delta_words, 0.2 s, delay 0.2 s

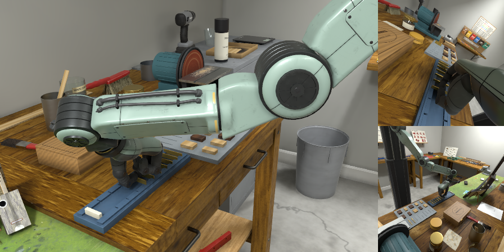R -124 440 687, 0 99 16, 63 -12 77, 0, tips 23 48 128, 26 63 131, 8 54 76, -13 51 68. Base. Camera 463, -1 41 91, 100 2 0

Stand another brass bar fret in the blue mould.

R right 3 down 1 near 2 tipaway 0t502509495i501490494m500499501r500499500 B500500500
